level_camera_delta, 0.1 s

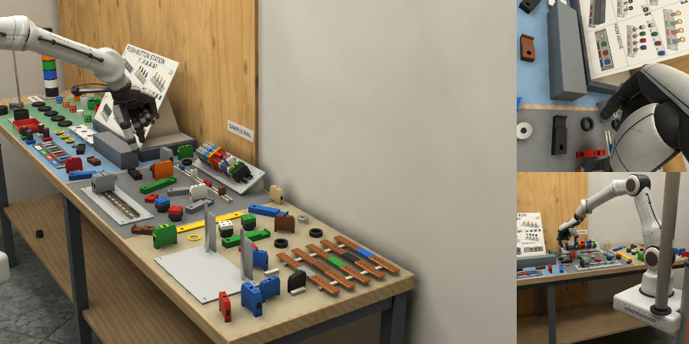R -360 638 2006, 22 98 -3, 8 1 100, 45, tips 21 21 176, 22 112 178, 9 61 105, -14 57 94, -31 56 85. Base. Camera 1532, 0 34 94, 100 0 0

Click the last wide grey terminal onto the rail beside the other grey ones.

R512502519501482501501i500500500m500500500r500500500l501500499 B500500500
